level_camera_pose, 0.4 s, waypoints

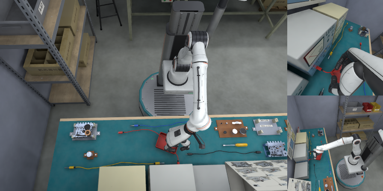R 219 1091 178, 25 93 -28, -97 24 -6, 11, tips 24 43 154, 25 90 157, 9 61 104, -14 58 92, -31 56 82. Base. Camera 1164, 1 90 44, 100 -1 0
R555773295525593472403524494011t500500500i500500500m500500500r500500500l500500500 B500500500

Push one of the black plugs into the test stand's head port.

R558773294522593470404526510011t499500500m501500502r500499502l500500503
